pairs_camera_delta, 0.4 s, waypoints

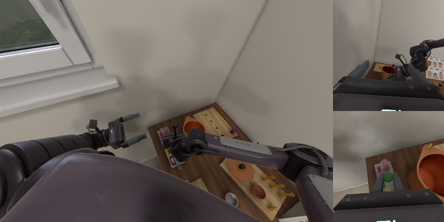R 22 136 625, -14 -5 99, 98 -17 13, 24. L -113 60 471, 92 -33 20, 38 66 -65, 110. Base. Camera 697, 0 -60 -80

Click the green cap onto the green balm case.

R: position x=-2 y=+0 z=+15 rotation rx=+0.1 ry=-0.1 rz=+0.0 grip=-10 | L: position x=+0 y=+0 z=+0 rotation rx=+0.1 ry=-0.1 rz=+0.1 | base forward=+0 left=+0 turn_left=+0.0
